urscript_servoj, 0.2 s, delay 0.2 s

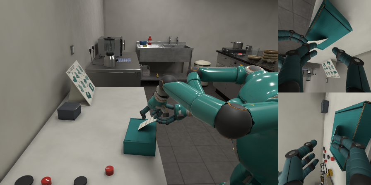R joints 98 21 -93 110 9 -98 -78, 516 86 163, 96 11 -24, -21 -19 -96, 41, tips 0 -29 145, 12 30 146, -12 27 147. L joints 90 74 -68 106 -85 60 98, 539 174 195, 38 -37 -85, 71 70 2, 40, tips 0 29 145, 12 -28 147, -12 -28 146. Torso joints 477. Base. Camera 356 1001 636, 26 -90 -36, -96 -28 2
servoj([1.7112, 0.3664, -1.6213, 1.9133, 0.1640, -1.7047, -1.3627]) # right
rq_move(172) # right
set_thumb([0.000, -0.029, 0.145]) # right
set_index([0.012, 0.030, 0.146]) # right
set_middle([-0.012, 0.027, 0.147]) # right
servoj([1.5696, 1.2963, -1.1854, 1.8507, -1.4914, 1.0476, 1.7066]) # left
rq_move(174) # left
set_thumb([0.000, 0.029, 0.145]) # left
set_index([0.012, -0.028, 0.147]) # left
set_middle([-0.012, -0.028, 0.146]) # left
set_torso([0.477])
set_base([0.000, 0.000, 0.0000])

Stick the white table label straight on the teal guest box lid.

servoj([1.7169, 0.3241, -1.6964, 1.8142, 0.0710, -1.6710, -1.3712]) # right
rq_move(171) # right
set_index([0.012, 0.029, 0.146]) # right
set_middle([-0.012, 0.028, 0.147]) # right
servoj([1.5811, 1.1689, -1.1865, 1.6338, -1.4709, 1.0708, 1.5873]) # left
rq_move(200) # left
set_thumb([0.000, 0.021, 0.145]) # left
set_index([0.012, -0.019, 0.146]) # left
set_middle([-0.012, -0.022, 0.146]) # left
